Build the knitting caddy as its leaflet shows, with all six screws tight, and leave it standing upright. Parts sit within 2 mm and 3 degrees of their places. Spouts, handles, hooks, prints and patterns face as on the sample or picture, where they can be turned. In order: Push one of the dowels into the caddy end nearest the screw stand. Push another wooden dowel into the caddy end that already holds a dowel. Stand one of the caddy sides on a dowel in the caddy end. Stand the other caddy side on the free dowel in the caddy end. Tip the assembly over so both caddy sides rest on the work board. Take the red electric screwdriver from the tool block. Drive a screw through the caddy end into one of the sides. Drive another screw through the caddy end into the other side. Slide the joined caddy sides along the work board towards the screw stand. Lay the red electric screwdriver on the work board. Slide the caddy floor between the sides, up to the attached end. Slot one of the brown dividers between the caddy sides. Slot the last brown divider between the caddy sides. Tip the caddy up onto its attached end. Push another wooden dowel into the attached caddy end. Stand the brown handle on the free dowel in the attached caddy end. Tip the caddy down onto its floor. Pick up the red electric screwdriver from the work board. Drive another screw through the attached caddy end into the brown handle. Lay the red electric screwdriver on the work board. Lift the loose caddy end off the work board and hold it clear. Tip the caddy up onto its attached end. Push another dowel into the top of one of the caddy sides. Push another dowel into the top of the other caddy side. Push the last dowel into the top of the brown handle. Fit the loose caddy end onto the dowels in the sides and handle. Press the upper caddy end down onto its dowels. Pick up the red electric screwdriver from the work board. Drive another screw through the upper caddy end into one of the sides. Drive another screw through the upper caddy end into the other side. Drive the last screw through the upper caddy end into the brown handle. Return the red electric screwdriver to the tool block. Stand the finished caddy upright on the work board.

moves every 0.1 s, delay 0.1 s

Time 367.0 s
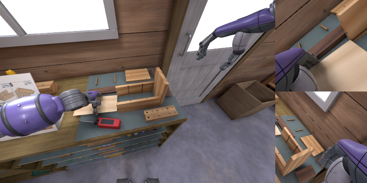C549 R562545322500600500442500582062t515508624i521585626m504585625r488586622e622531255 L440622328498600501511501401096t515520619i521390621m504391625r488391621e386562255 E500549

L501506498
L501505498
L502505499
L503506499
L503506499
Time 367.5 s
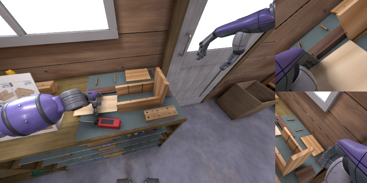C549 R562545322500600500442500582062t515508624i521585626m504585625r488586622e622531255 L440622328498600501512501401096t515520619i521390621m503391624r488391621e386562255 E500549

hold
hold
hold
hold
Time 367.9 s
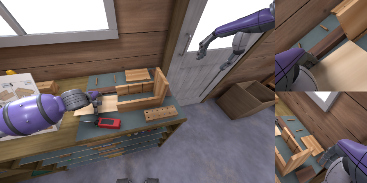C549 R562545322500600500442500582062t515508624i521585626m504585625r488586622e622531255 L440623328498600501512501401096t515520619i521390621m502392624r488391621e386562256 E500549

L500505498495502499500
L498504497494502499500
hold
hold
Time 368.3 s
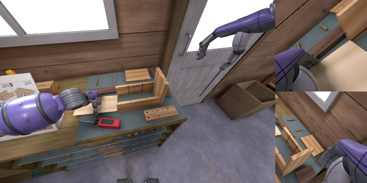C549 R562545322500600500442500582062t515508624i521585626m504585625r488586622e622531255 L440622328498600499511499401096t515520619i521390621m503391624r488391621e386561256 E500549

hold
L500505497
hold
L501505498
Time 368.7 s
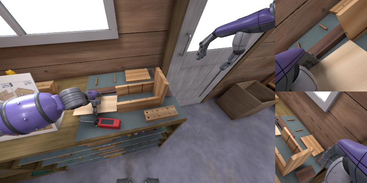C549 R562545322500600500442500582062t515508624i521585626m504585625r488586622e622531255 L440622328498600499511499401096t515520619i521389621m503390624r488391621e386561255 E500549

L502505498
L503506498
hold
L502505498
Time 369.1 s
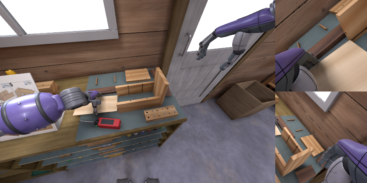C549 R562545322500600500442500582062t515508624i521585626m504585625r488586622e622531255 L440622328498600499511499401096t515520619i521389621m502391624r488391621e386562256 E500549

L502504498i499505502m503508502
L503505498
L504505499
hold
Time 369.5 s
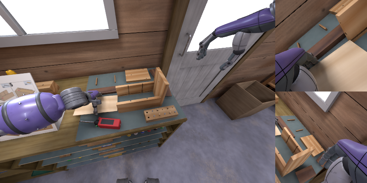C549 R562545322500600500442500582062t515508624i521585626m504585625r488586622e622531255 L441622328498600498511499401096t515520619i520389621m503391624r488391621e386562256 E500549

hold
hold
hold
L502505499497501500500
L503505500498501500500
